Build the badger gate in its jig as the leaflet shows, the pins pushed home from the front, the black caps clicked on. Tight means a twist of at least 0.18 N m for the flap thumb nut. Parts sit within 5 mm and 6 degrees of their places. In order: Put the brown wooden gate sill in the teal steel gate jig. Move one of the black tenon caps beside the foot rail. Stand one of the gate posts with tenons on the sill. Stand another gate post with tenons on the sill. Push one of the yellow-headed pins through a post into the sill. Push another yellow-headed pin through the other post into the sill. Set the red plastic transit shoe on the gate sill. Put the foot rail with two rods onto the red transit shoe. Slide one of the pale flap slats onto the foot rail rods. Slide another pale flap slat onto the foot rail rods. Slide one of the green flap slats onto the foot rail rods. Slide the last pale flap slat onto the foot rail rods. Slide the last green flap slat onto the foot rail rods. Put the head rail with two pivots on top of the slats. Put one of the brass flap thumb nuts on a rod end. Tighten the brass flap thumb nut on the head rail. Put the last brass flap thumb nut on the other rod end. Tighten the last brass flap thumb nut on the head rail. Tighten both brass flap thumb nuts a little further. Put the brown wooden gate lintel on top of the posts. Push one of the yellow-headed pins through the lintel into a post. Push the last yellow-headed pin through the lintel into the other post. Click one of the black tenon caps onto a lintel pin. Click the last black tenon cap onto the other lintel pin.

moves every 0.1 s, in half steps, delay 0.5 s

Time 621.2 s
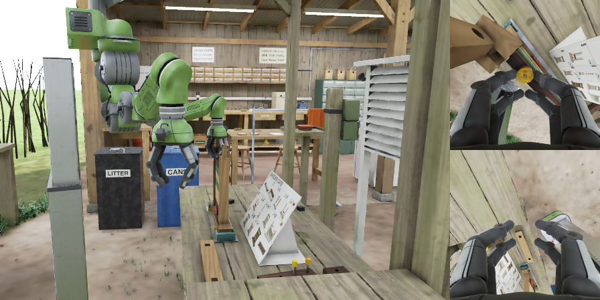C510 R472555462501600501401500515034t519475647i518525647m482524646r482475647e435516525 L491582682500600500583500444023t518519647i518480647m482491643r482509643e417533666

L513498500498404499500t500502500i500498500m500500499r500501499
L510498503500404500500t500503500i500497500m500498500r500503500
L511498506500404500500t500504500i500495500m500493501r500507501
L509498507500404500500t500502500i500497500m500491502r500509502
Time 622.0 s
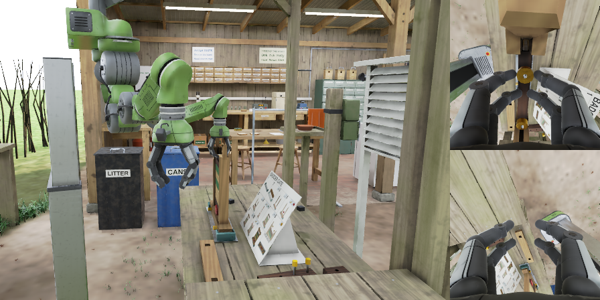C510 R472555462501600501401500515034t519475647i518525647m482524646r482475647e435516525 L495582681500600500597500525029t518522647i518477647m482487644r482512644e421536666

hold
Lr500501500
Lt500496500i500503500m500502500r500497500
L498500503t500495500i500505500m500505500r500495500
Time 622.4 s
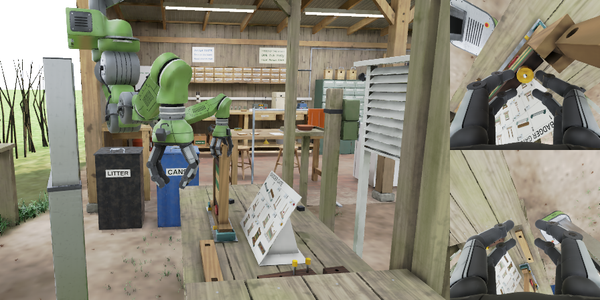C510 R472555462501600501401500515034t519475647i518525647m482524646r482475647e434516525 L497582683500600500565500576034t518524647i518475647m482478646r482522646e424537667

L498500503500502497500
L496500502500504497500t500493497i500510497m500510497r500491497
L494498501500510500500t500483493i500523491m500522491r500478491
L492498497500540500500t500477489i500532484m500529485r500470485
L489498494500574500500t500481492i500528487m500519491r500481491
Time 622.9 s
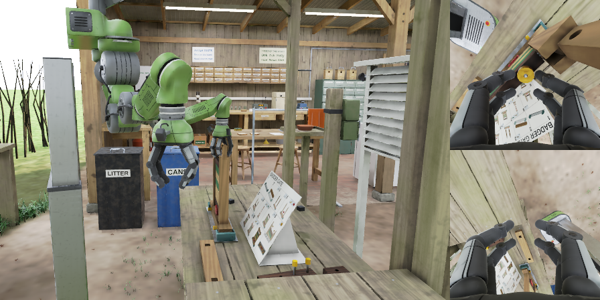C510 R472555462501600501401500515034t519475647i518525647m482524646r482475647e434516525 L497582682500600500564500577030t518522647i518477647m482477646r482523647e424537667

L485498493500590500500t500484494i500523491m500508497r500492497
L484496495500594500500t500488496i500517494m500503500r500497500
L481496498500596500500t500491497i500513496m500499501r500501501
L482498501500598500500t500493498i500510497m500496502r500503502
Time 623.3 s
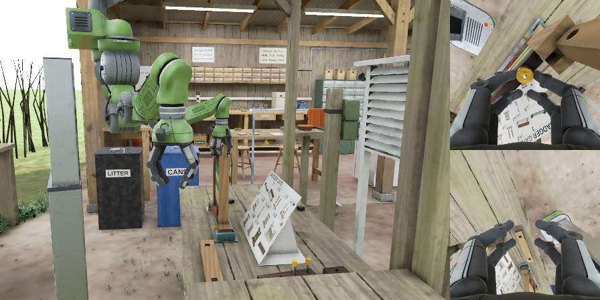C510 R472555462501600501401500515034t519475647i518525647m482524646r482475647e434516525 L497583683500600500570500571022t518518646i518480646m482493641r482507641e423538667

L483498505500598500500t500495499i500508498m500495502r500505502
L485498506500590500500t500496499i500506498m500494502r500506502
L489498504500556500500i500505499m500495502r500506502
L493500502t500497499i500504499m500496501r500505501
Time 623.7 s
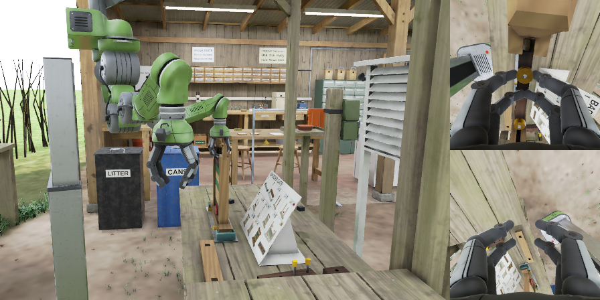C510 R472555462501600501401500515034t519475647i518525647m482524646r482475647e434516525 L494583681500600500599500512021t518518646i518481646m482493642r482506642e420536666

Li500503499m500497501
Lm500497501r500503501
L499500502500494500500t500498500i500502500m500498501r500501501
L503500500500460500500t500499500i500501500m500501500r500499500
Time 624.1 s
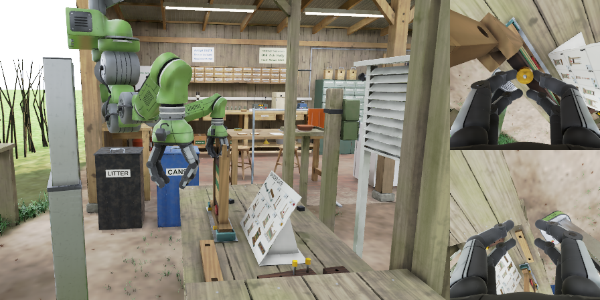C510 R472555462501600501401500515034t519475647i518525647m482524646r482475647e435516525 L492582682500600500585500447022t519519647i518480646m482488644r482511644e417534666

L508500496500424500500t500501500i500499500m500501499r500499499
L511500496500406500500m500500499r500500499
Re501502498 L513498500500402500500t500502500i500498500m500498500r500502500e514502501
Re501494498 L512498504500404500500t500502499m500497500r500503500
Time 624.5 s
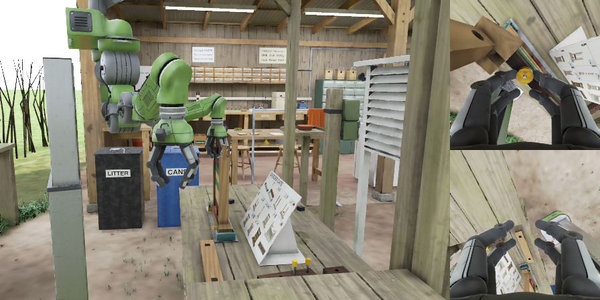C510 R472555462501600501401500515034t519475647i518525647m482524646r482475647e435516525 L491582682500600500583500445023t519519647i518480646m482484646r482516646e417533666

L511498506501404498500t500504500i500496500m500494501r500506501
L509498507501402498500t500503500i500498500m500494501r500506501
L507498508498410499500m500495501r500506501
L502498507498444499500m500496501
